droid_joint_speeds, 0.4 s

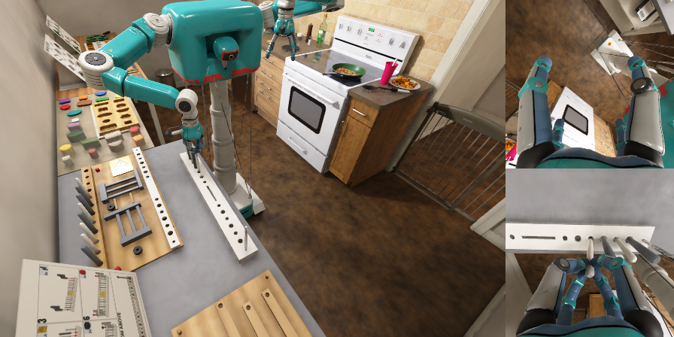R joints 55 67 -74 112 -106 73 104, 396 -309 156, 1 -1 -100, -70 72 -1, 6, tips 0 -10 122, 11 0 121, 0 10 122, -9 0 122. L joints 97 57 -63 122 -67 96 -2, 330 151 445, 0 0 -100, 0 -100 0, 126, tips 0 73 123, 73 0 123, 0 -73 123, -73 0 123. Torso joints 664. Base. Camera 1138 -526 764, -60 41 -69, 54 84 3

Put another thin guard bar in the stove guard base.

[-0.06, -0.02, -0.02, -0.04, -0.06, -0.05, -0.01, 1.00, 0.000, 0.000, 0.000, 0.000, 0.000, 0.000, 0.000, 0.000, 0.000, 0.000, 0.000, 0.000, 0.00, 0.00, 0.00, 0.00, 0.00, 0.00, 0.00, 0.00, 0.000, 0.000, 0.000, 0.000, 0.000, 0.000, 0.000, 0.000, 0.000, 0.000, 0.000, 0.000, 0.000, 0.000, 0.000, 0.000]
